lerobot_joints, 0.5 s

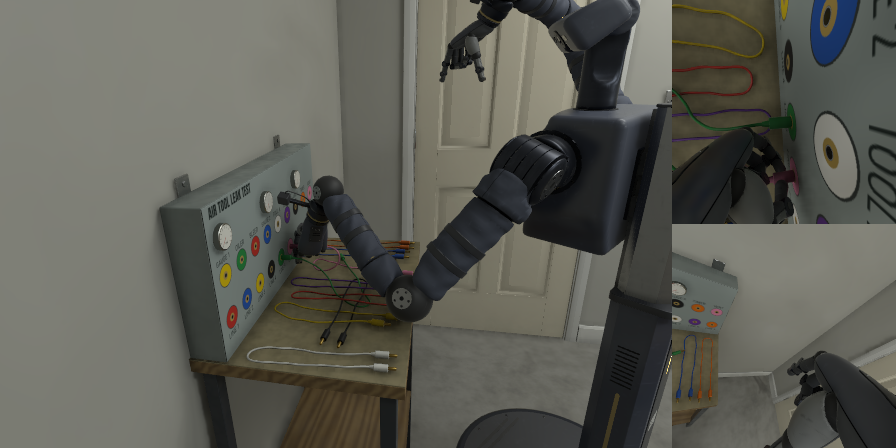R joints 148 19 -86 96 -69 98 -100, 373 1 1341, 0 0 -100, 100 0 0, 72, tips 15 -12 123, 15 105 124, 6 44 74, -10 40 67, -21 39 60. L joints 22 33 5 105 29 -100 162, 584 417 933, 88 -15 -46, 39 -33 86, 0, tips 15 -38 104, 18 -61 109, 6 -45 62, -10 -43 56, -22 -42 51. Torso joints 682. Base. Camera -278 963 1369, 73 -59 -35, -64 -77 -5
{"right_j1.pos": 147.6, "right_j2.pos": 18.7, "right_j3.pos": -86.4, "right_j4.pos": 96.3, "right_j5.pos": -69.2, "right_j6.pos": 97.7, "right_j7.pos": -100.3, "right_grip.pos": 75, "right_thumb_x.pos": 15.1, "right_thumb_y.pos": -12.3, "right_thumb_z.pos": 123.0, "right_index_x.pos": 15.1, "right_index_y.pos": 105.4, "right_index_z.pos": 123.7, "right_middle_x.pos": 6.3, "right_middle_y.pos": 43.7, "right_middle_z.pos": 74.4, "right_ring_x.pos": -9.9, "right_ring_y.pos": 39.7, "right_ring_z.pos": 66.8, "right_little_x.pos": -21.3, "right_little_y.pos": 38.8, "right_little_z.pos": 59.6, "left_j1.pos": 22.1, "left_j2.pos": 32.7, "left_j3.pos": 5.3, "left_j4.pos": 104.7, "left_j5.pos": 28.7, "left_j6.pos": -99.6, "left_j7.pos": 162.1, "left_grip.pos": 0, "left_thumb_x.pos": 15.0, "left_thumb_y.pos": -38.4, "left_thumb_z.pos": 104.4, "left_index_x.pos": 17.9, "left_index_y.pos": -60.5, "left_index_z.pos": 109.0, "left_middle_x.pos": 6.5, "left_middle_y.pos": -45.5, "left_middle_z.pos": 62.3, "left_ring_x.pos": -10.3, "left_ring_y.pos": -43.3, "left_ring_z.pos": 55.7, "left_little_x.pos": -21.8, "left_little_y.pos": -41.7, "left_little_z.pos": 50.9, "t1.pos": 682.5, "forward.pos": 0.0, "left.pos": 0.0, "turn_left.pos": 0.0}

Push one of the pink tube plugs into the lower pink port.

{"right_j1.pos": 147.6, "right_j2.pos": 18.7, "right_j3.pos": -86.4, "right_j4.pos": 96.3, "right_j5.pos": -69.3, "right_j6.pos": 97.7, "right_j7.pos": -100.3, "right_grip.pos": 75, "right_thumb_x.pos": 14.9, "right_thumb_y.pos": -12.0, "right_thumb_z.pos": 123.1, "right_index_x.pos": 15.0, "right_index_y.pos": 105.7, "right_index_z.pos": 124.2, "right_middle_x.pos": 6.7, "right_middle_y.pos": 43.8, "right_middle_z.pos": 74.1, "right_ring_x.pos": -9.9, "right_ring_y.pos": 39.8, "right_ring_z.pos": 66.6, "right_little_x.pos": -20.7, "right_little_y.pos": 38.8, "right_little_z.pos": 59.5, "left_j1.pos": 22.2, "left_j2.pos": 32.6, "left_j3.pos": 5.3, "left_j4.pos": 104.5, "left_j5.pos": 28.7, "left_j6.pos": -99.7, "left_j7.pos": 162.2, "left_grip.pos": 15, "left_thumb_x.pos": 17.7, "left_thumb_y.pos": -26.7, "left_thumb_z.pos": 107.2, "left_index_x.pos": 17.5, "left_index_y.pos": -66.4, "left_index_z.pos": 108.0, "left_middle_x.pos": 6.5, "left_middle_y.pos": -44.0, "left_middle_z.pos": 73.0, "left_ring_x.pos": -10.2, "left_ring_y.pos": -40.2, "left_ring_z.pos": 65.0, "left_little_x.pos": -20.9, "left_little_y.pos": -39.4, "left_little_z.pos": 58.4, "t1.pos": 682.5, "forward.pos": 0.0, "left.pos": 0.0, "turn_left.pos": 0.0}
